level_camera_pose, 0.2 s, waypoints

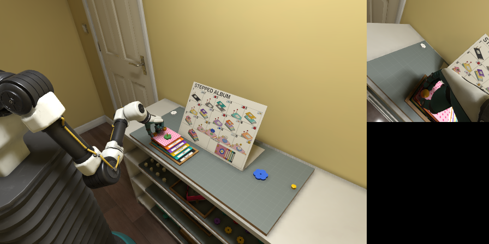R -204 672 923, 0 100 0, 57 0 82, 27, tips 15 26 125, 24 68 125, 6 68 125, -10 40 66, -21 39 60. Base. Camera 1558, -5 56 83, 100 8 0
R449668481500600500557500582027t500500500i500500500m500500500r500500500l500500500 B500500500

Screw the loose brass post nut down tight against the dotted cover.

Ri500501500m500501500l500500499
